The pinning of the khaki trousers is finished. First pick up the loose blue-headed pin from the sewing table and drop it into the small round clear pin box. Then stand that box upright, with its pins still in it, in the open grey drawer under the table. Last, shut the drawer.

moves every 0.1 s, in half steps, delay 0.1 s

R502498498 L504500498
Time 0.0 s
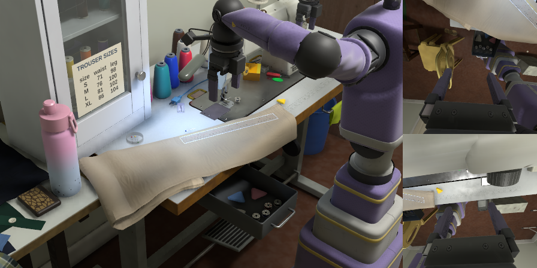C534 R587678651500600500565500576068e641635637 L518651510500600500565500576068e557607469

L502500498
L496508500500498502500
L488520501500496504500e480524502
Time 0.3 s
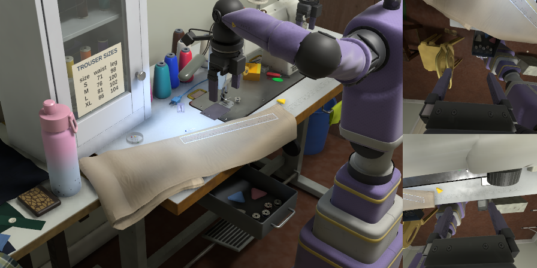C534 R587677651500600500565500576068e641635637 L518652510500600500565500576068e557607469

L477534503502494504500e470542500
L469550508501490506500e461554503
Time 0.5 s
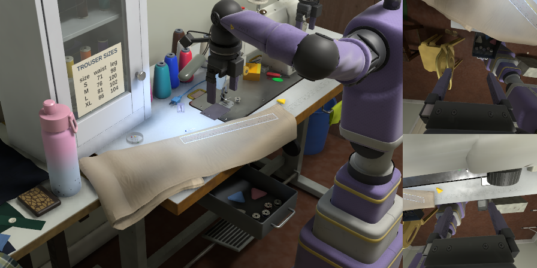C534 R587677651500600500565500576068e641635637 L516654510499600500564501577068e556609469

L464562516501488508500e457564509
L461574525501488510500e454580515
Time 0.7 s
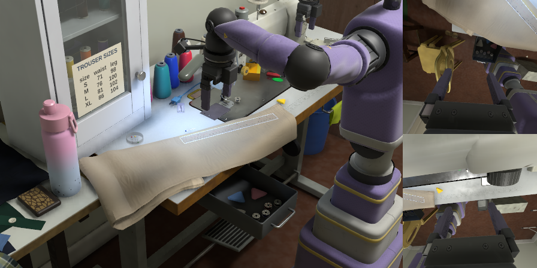C534 R587677651500600500565500576068e641635637 L512659511497600500561502579068e552614469

L461582540502488514500e453590523
L465586556504486517500e455598537
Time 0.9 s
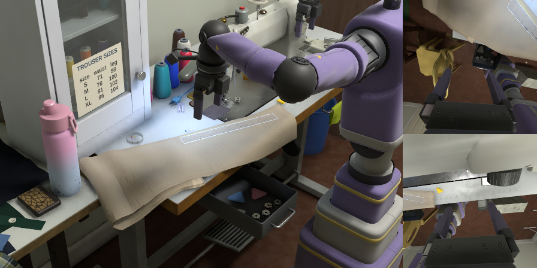C534 R587677651500600500565500576068e641635637 L508667514494600500557503582068e547622470

L471586573504486517500e458604549
L477582588506488519500
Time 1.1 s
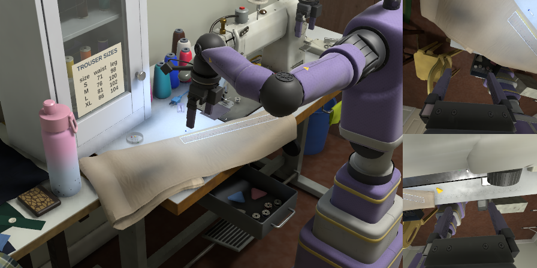C534 R587677651500600500565500576068e641635637 L503677520488599501553505585068e543632474

L486574601510490521500
L497562610511492522500
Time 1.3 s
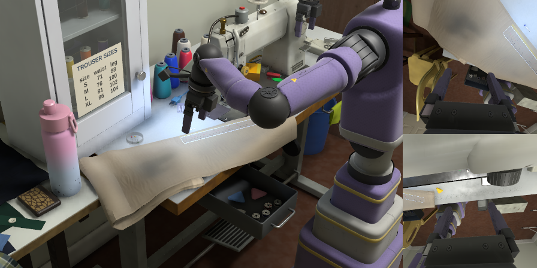C534 R587677651500600500565500576068e641635637 L500687529482598502548507587068e539643480

L506548614513492522500
L515534611516494520500e499568578
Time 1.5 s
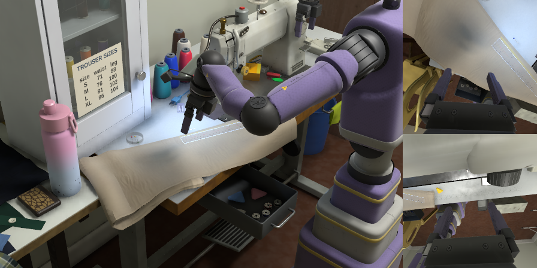C534 R587677651500600500565500576068e641635637 L499694541474596505545507589068e537652488

L520522603516496518500e505558573
L521512589516496516500e506544565
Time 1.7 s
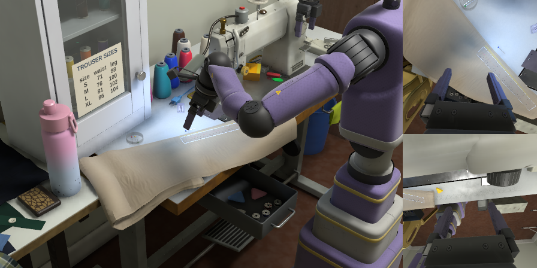C534 R587677651500600500565500576068e641635637 L501698554467594510542505591068e536660497

R502500498 L520504571514498514500e508530553
L516500550511500509500
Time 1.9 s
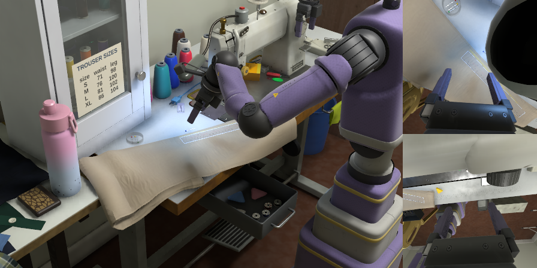C534 R587678651500600500565500576068e641635637 L503700564461591514540503591068e537665503

L511498527505500505500
hold
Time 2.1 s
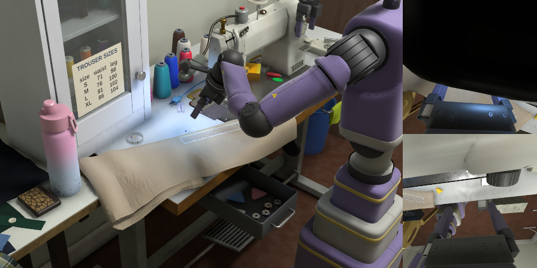C534 R587678651500600500565500576068e641635637 L504700570458589518540501592068e538667507

hold
L500498498502500500500
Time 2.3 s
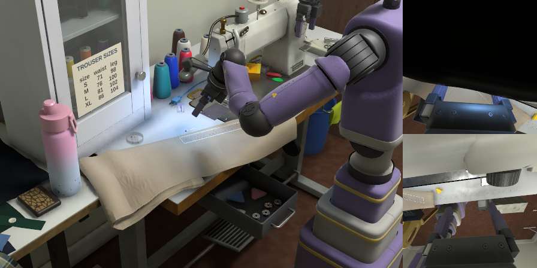C534 R587678651500600500565500576068e641635637 L505700571457589518540501592068e538667508

hold
hold
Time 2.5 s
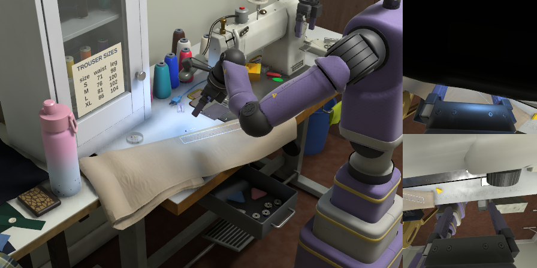C534 R587678651500600500565500576068e641635637 L505700571457588519540500592068e538667508

R502496498e494504501 L502504498e503514508
Re492510501 L502514498e509530511
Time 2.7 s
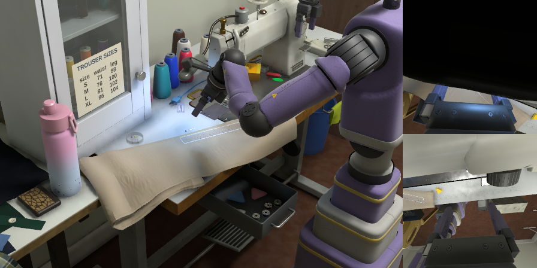C534 R587678651500600500565500576068e641635637 L505700572457588519540500592068e538667508

Re492516503 L502522498e508540513
Re492520503 L500526496e509544511
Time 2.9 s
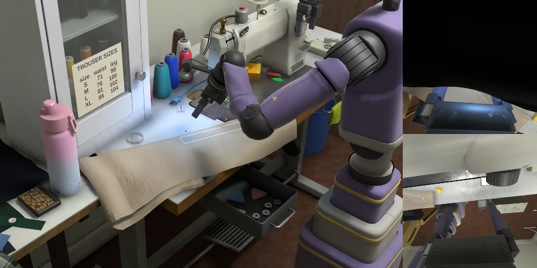C534 R587677651500600500565500576068e641636637 L505702572457588519540500592068e539670509

Re490524503 L502532498e508548513
Re490524503 L500532498e506548513
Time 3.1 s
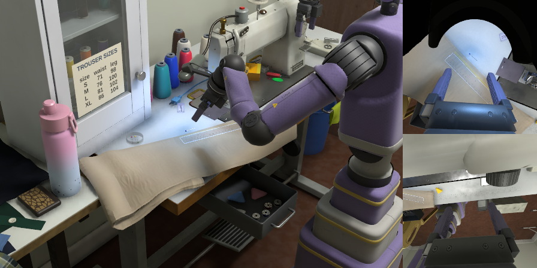C534 R587678651500600500565500576068e641638637 L505705571457588519540500592068e540675509

Re490522503 L502532498e506548513
Re490520503 L500526498e506542513
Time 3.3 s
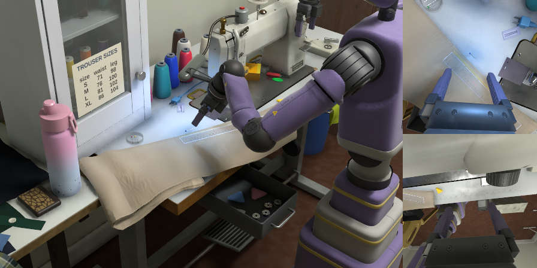C534 R587677651500600500565500576068e641641637 L505709572457588519540500592068e541681510

R500500496e490516503 L500520498e506534513
Re490512501 L502512496e506526513
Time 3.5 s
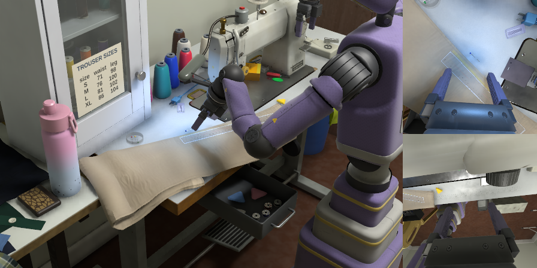C534 R587677651500600500565500576068e640643638 L505712572457588519540500592068e542686511

Le507516511
L502500498
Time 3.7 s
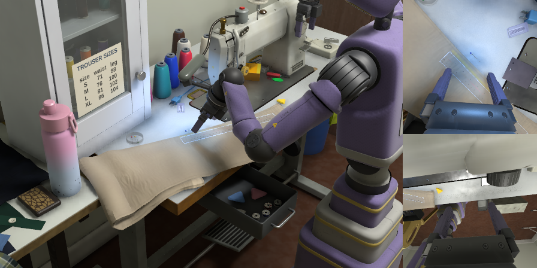C534 R587678651500600500565500576068e640644638 L505714571457588519540500592068e543689512

hold
hold
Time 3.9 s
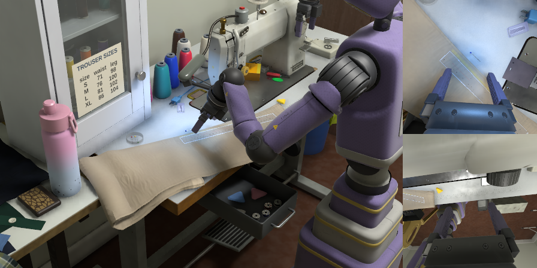C534 R587677651500600500565500576068e640644638 L505714571457588519540500592068e543690512

L487504505500500500460
L474508511500500502460
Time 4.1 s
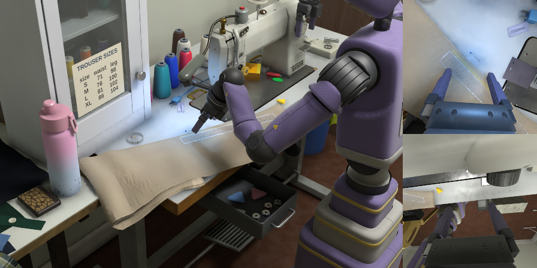C534 R587678651500600500565500576068e640644638 L505714571457588519540500592068e543690512

L470510513500500502460
L472510513502500502460
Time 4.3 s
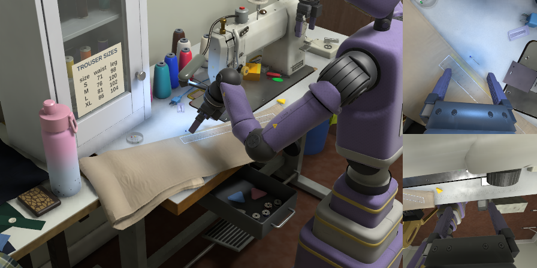C534 R587678651500600500565500576068e640644638 L502715573457588519540500592064e543689514

L472510513502500502464
L473510511
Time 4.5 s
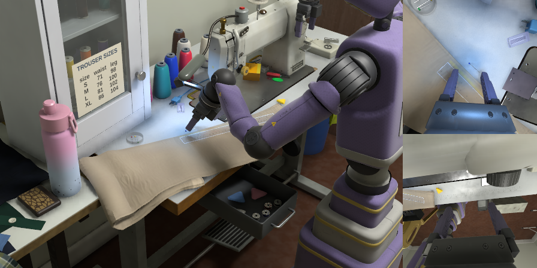C534 R587678651500600500565500576068e640644638 L498716575456588519540500592035e542689516

L481516508
L492522501
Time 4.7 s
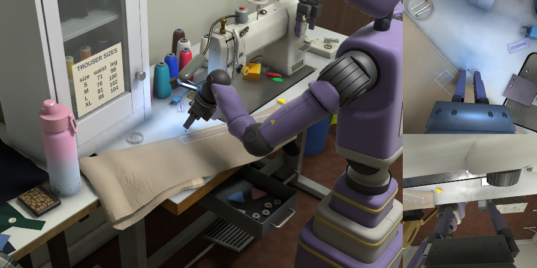C534 R587678651500600500565500576068e640644638 L495718576456588519540500592014e542688518

L498520498
L500514498
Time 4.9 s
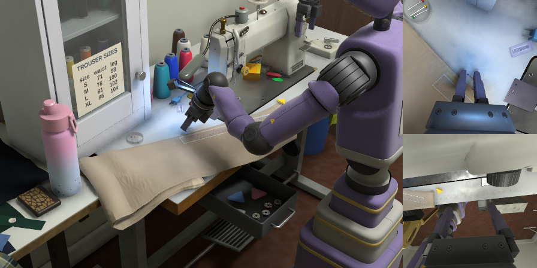C534 R587678651500600500565500576068e640644638 L494720577456588519540500592014e542688519

L502506498
hold
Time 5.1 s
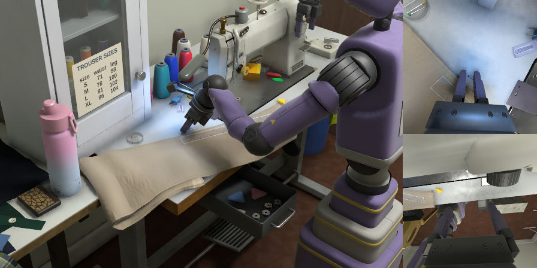C534 R587678651500600500565500576068e640644638 L494722577456588519540500592014e542689519

L502502498
L502502498500500500500
hold
L504502497
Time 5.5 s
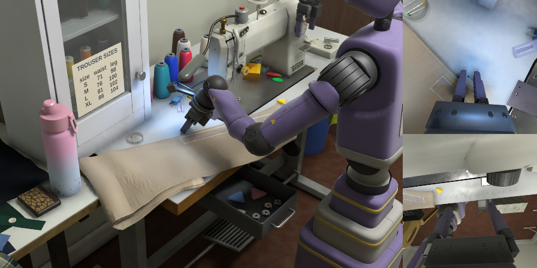C534 R587678651500600500565500576068e640644638 L494722577455587519540500592014e542689519

L504502497500500500497
hold
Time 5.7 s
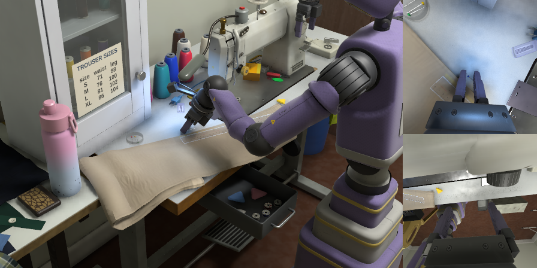C534 R587678651500600500565500576068e640644638 L494722577455587519540500592014e542689519

hold
L505502495500500498497
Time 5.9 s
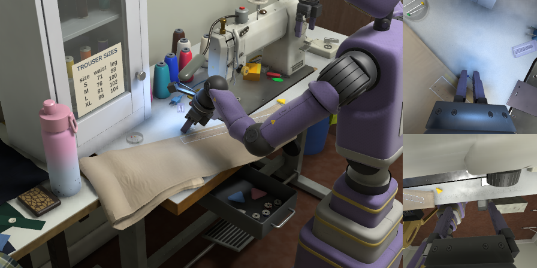C534 R587678651500600500565500576068e640644638 L494722577455587519540500592011e543689519

hold
L502502496498500500497
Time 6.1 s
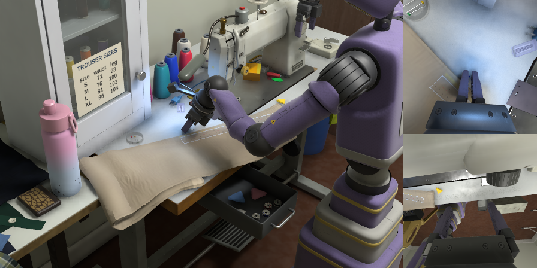C534 R587678651500600500565500576068e640644638 L494722577455587520540500592006e543689518

hold
hold
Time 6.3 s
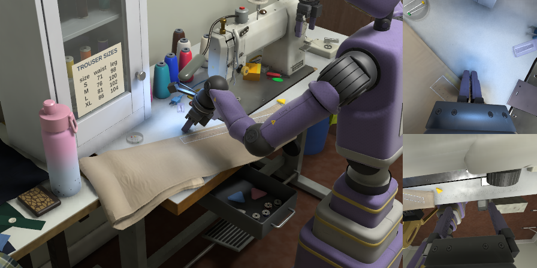C534 R587678651500600500565500576068e640644638 L494722577455587519540501592003e543689518

L500500498
L497486496502500502500
L489472493503500504508
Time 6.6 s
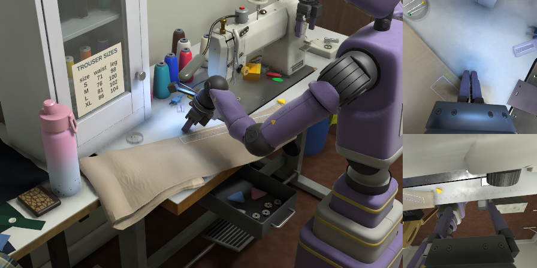C534 R587678651500600500565500576068e640644638 L494722577455587519540501592003e542689519

L474472481505500509500
L457480469506502513500
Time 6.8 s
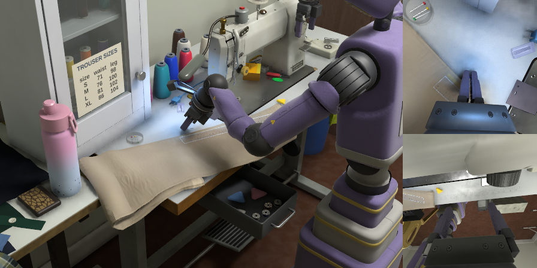C534 R587678651500600500565500576068e640644638 L493719576454586520540500592003e542688518

L434484462508502517500
L414484459510502521500
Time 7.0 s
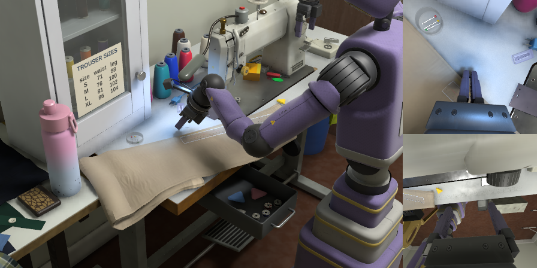C534 R587678651500600500565500576068e640644638 L488717573450584522541500591003e541687515

L409488469510502521500
L414490479508502517500
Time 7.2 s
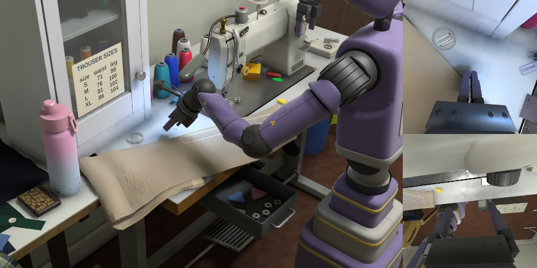C534 R587678651500600500565500576068e640644638 L478716569444579526541500591003e540686512

L433492488505502513500
L457494493503502510500
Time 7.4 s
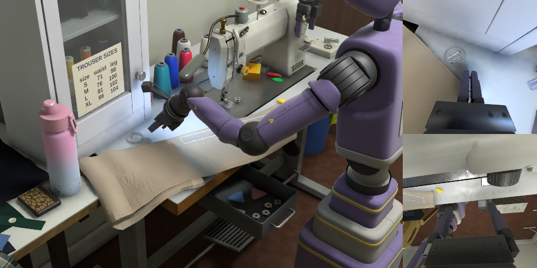C534 R587678651500600500565500576068e640644638 L468715567440574529542500591003e538683513

L476496495503500506500
L490496497
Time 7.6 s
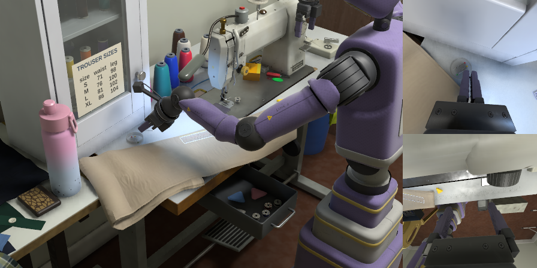C534 R587678651500600500565500576068e640644638 L463715566437572530543500590003e536682515

L498498500500500502500
hold
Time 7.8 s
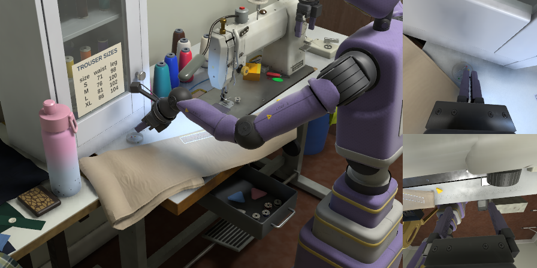C534 R587678651500600500565500576068e640644638 L461714566436571530543500590003e536681516

L504498498
hold
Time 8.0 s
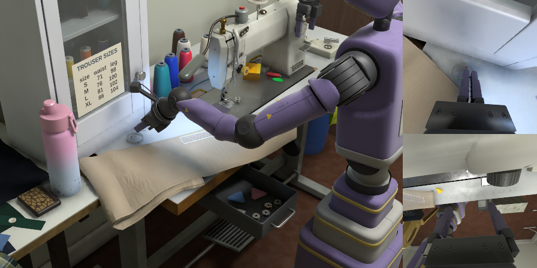C534 R587678651500600500565500576068e640644638 L461714566436571530543501590003e536681516

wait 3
L504498497
L504496497
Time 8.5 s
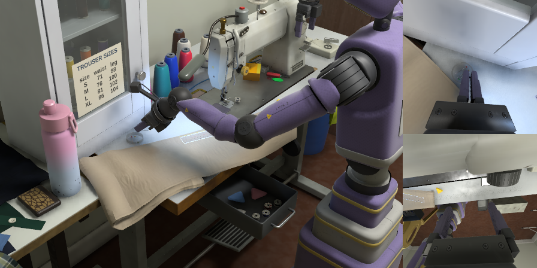C534 R587678651500600500565500576068e640644638 L461714566436571530543501590003e536681516

L504496497
hold
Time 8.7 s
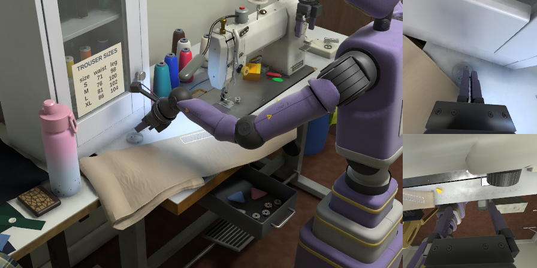C534 R587678651500600500565500576068e640644638 L461714566436571530543501590003e536681516

hold
hold
L491500493500496496490
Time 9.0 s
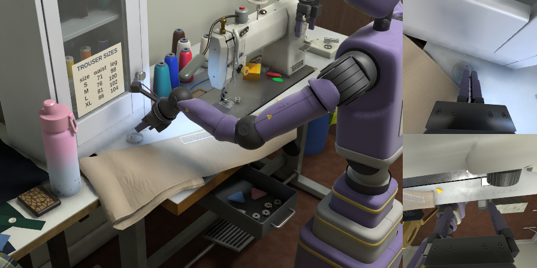C534 R587678651500600500565500576068e640644638 L462714566436571530543501590003e536681515

L479504487499492492500
L475506487497490490500
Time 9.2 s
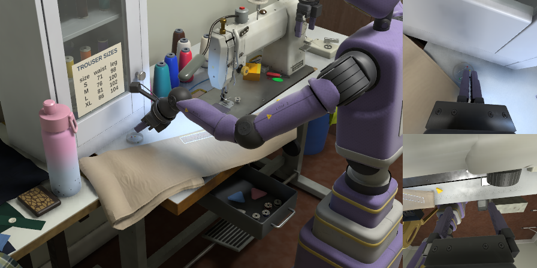C534 R587678651500600500565500576068e640644638 L460714565437572529542500591003e536681516

L477506487495490491500
L487506488497494494500
